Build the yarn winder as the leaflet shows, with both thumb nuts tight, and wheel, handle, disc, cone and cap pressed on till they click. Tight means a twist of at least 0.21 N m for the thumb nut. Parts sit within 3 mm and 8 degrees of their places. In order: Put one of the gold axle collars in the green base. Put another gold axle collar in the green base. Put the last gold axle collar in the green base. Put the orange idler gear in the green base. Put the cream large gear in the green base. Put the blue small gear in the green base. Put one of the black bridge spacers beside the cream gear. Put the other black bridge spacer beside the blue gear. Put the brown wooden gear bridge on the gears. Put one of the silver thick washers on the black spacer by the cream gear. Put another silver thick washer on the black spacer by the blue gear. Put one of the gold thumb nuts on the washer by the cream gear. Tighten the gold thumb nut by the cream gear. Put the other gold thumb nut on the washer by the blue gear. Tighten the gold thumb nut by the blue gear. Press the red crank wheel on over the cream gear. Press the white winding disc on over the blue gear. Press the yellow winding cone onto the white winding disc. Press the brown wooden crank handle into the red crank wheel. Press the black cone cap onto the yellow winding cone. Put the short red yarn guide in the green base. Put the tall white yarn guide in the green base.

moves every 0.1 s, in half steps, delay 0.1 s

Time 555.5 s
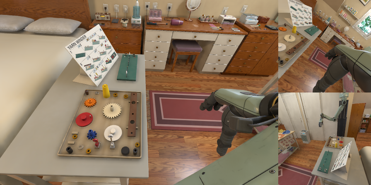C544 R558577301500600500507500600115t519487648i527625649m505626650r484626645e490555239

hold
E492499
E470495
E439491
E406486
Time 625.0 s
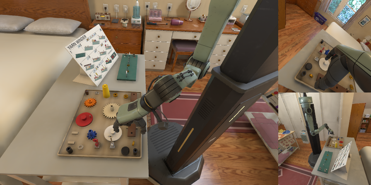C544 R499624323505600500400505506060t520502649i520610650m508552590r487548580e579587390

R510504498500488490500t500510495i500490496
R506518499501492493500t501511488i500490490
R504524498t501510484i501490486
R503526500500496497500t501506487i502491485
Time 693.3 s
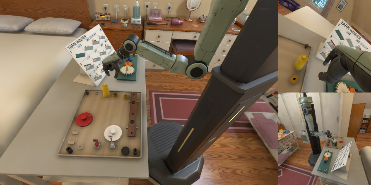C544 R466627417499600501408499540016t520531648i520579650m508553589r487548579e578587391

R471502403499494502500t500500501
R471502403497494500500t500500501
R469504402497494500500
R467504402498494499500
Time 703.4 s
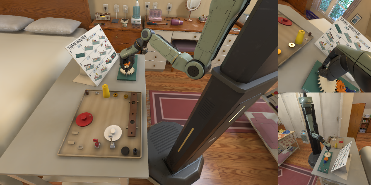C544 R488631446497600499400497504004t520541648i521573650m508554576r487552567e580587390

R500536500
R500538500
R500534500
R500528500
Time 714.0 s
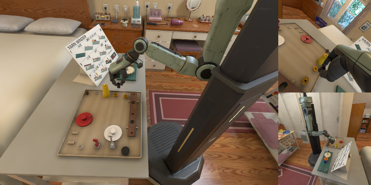C544 R478628405499600499400499492005t519538648i521570650m508554576r487552567e590587388

R493490606502516501500
R494490604501516498500t503513496
R497492604501516498500
R499492605503516500500
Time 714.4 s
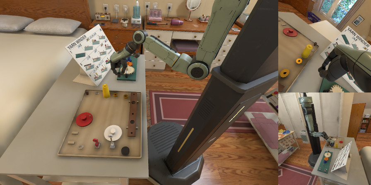C544 R476625428498600498400498504005t519538648i521570650m508554576r487552567e582587390

R501492605503516500500
R504490605503516500500
R507492604503516500500
R510494604501514498500
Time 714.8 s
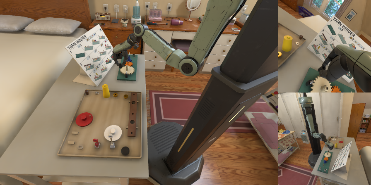C544 R477624451498600499401498516005t520538648i521571650m508554576r487552567e573587396

R513494604501514498500
R516494604503516500500
R517494602503516500500
R517494602503516500500
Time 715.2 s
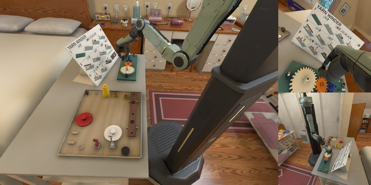C544 R480623474498600499404498527005t520538648i521571650m508554576r487552567e567585406

R520496602503516500500
R522498602500516500500
R525500598500514500500
R523504589503512500500
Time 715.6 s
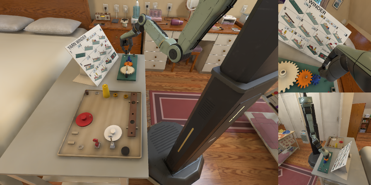C544 R485622497498600499408498538005t520538648i521571650m508554576r487552567e562582418

R521508575503512500500
R517512555503510500500
R509516533
R506516515
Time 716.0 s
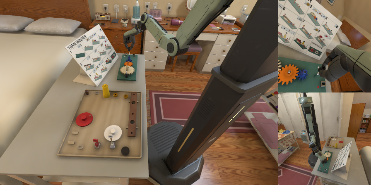C544 R489624512498600500411498545005t520538648i521571650m508554576r487552567e560578427

hold
hold
hold
hold
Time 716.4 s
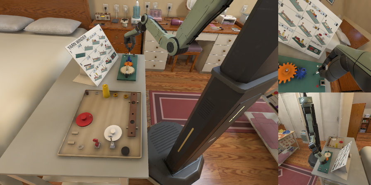C544 R490626513498600501411498545005t520538648i521571650m508554576r487552567e560578428

R500504500
R501506498
R501506498
R500506500
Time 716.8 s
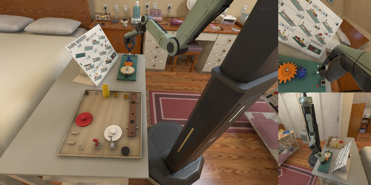C544 R490627513498600501411498545005t520538648i521571650m508554576r487552567e560578428

R500508500
R500508500
R500510500t501512497
R500508500
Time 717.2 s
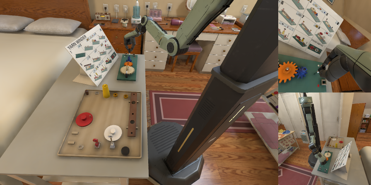C544 R490628513498600501411498545005t520538648i521571650m508554576r487552567e560578428

R500506500
R500502500
hold
hold
R500512500
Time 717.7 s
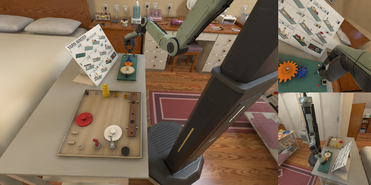C544 R490629513498600501411498545005t519538648i521570650m508554576r487552567e560578428

R500524500
R500532500
R500536500
R500536500
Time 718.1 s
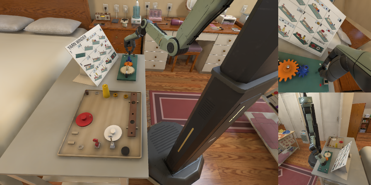C544 R490634513498600501411498545005t519538648i521570650m508554576r487552567e560578428

R500534500
R500530500
R500522500
R500510500
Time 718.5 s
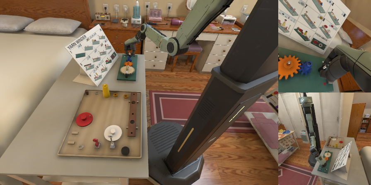C544 R490642513498600500411498545005t519538648i521570650m508554576r487552567e560578428

R500502500500502500500
R500504500
hold
Rt501509498i501492498
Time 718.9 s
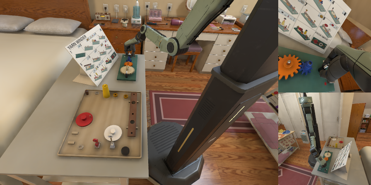C544 R490643513498600501411498546005t519538648i521571650m508554576r487552567e560578428

Rt500503499i500497499
Rt500499500i500501500
hold
Rt500499500i500501500
Ri500501500
Rt500497500i499503500
Rt501494500i499508500m500499503r500498503
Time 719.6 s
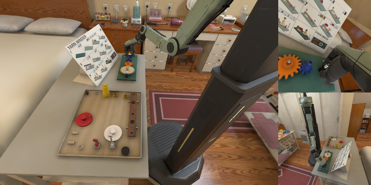C544 R490643513498600501411498546008t519536648i521572650m508554576r487552567e560578428

Ri499507500m500500505r500497507
Rt500498500m500499509r500497508
R500498500t500501500m500499508r500498508
R500492500m500501505
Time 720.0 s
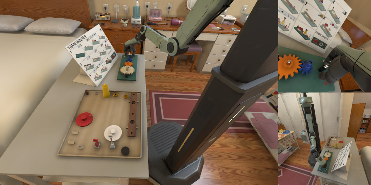C544 R490643513498600501411498546016t519531648i520580650m508553583r487549575e560578428

R500484500m500500503r500500504
R500478500m500500503
R500478500m500500502
R500486500m500500502
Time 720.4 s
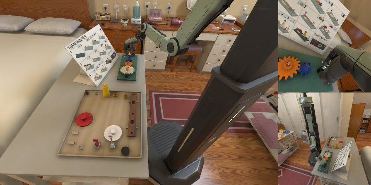C544 R490639513498600501411498546015t520532648i520580650m508552588r487549579e560578428

hold
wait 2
Rt500496501i500506501m499500505
Rt499482503i500521503m498506527
Rt500466501i506535501m498533551
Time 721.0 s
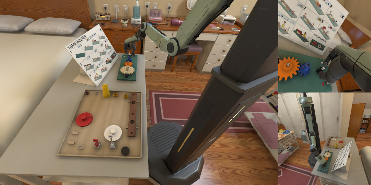C544 R490638513498600501411498546016t520532649i520581650m508552590r487549580e560578428

Rt500461498i509535498m499560553
Rt501471496i508524496m502560532
Ri505512497m501542510
Rt500495499m502521501
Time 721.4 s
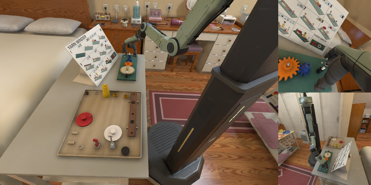C544 R490638513498600501411498546102t519492649i528621650m507605649r487549580e560578428

hold
hold
R494494482500498500500t500503501i501495501m500498499
R489488463500496500500t500506501i500492501m500494499
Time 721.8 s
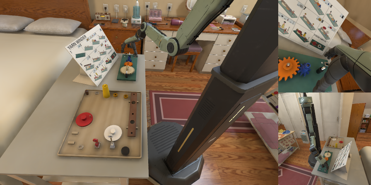C544 R490638513498600501411498546115t519487647i530625649m508625650r487549580e560578428

R486484444500496500500t500508501i500489500m500491499
R482480433500494500500t500510500i500490500m500490500
R479478418498492499500t500510500i500490500m500489500
R478474407498492499500t500511500i500490500m500489500
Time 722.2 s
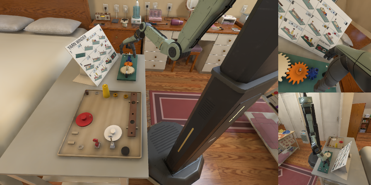C544 R487635502498600501410497543100t519496649i530613650m508616649r487549580e562581420

R481474401500492500500t500510500i500489500m500489500
R483474401498490499500t500511500i500489500m500489500
R486474400497490500500t500511500i500489500m500489500
R488476399497492500500t500511500i500495500m500489500
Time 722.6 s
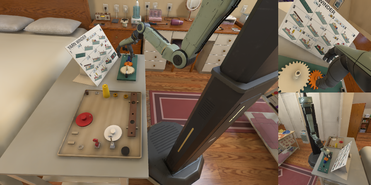C544 R482629481498600501407498537074t519509649i530600650m508602649r487549580e567585407

R492478397498492499500t500509500i500495500m500495500
R494478397498490499500t500503500i500496500m500495500
R497478397497490500500t500502500
R500480399497490500500i500499500m500499500
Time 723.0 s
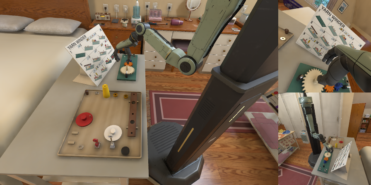C544 R480623458499600501405498531054t519520649i530592650m508593649r487549580e573587397

R503482399498490499500t500506500i500497500m500497500r500500498
R507484397498490499500t500502500i501500500m500500501r500499500
R510486397497490500500t500503500i500498500m500498500r500500499
R513488396497490500500t500499500i500501500m500501500r500500501
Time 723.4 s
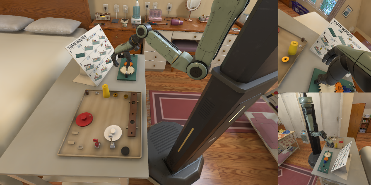C544 R481619435499600501403499524048t520523649i531589650m508590650r487548579e582587389

R517490397498490499500t500499500
R520492397498490499500
R522496399497490500500
R525500401497490500500
